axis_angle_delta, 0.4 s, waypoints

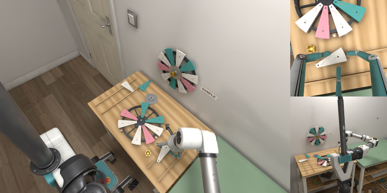R 471 -245 45, 3 20 -98, 73 -68 -11, 58, tips 0 -35 200, 31 18 200, -31 18 199. Camera 223 -313 867, 40 39 -83, 71 -71 1

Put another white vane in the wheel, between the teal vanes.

position: -0.3 0.1 -0.3; rotation: 0.07 0.05 1.00 5.2; gripper: 5.8; thumb: 0.0 -0.1 -0.1; index: 0.0 0.0 0.0; middle: 0.0 0.0 0.0
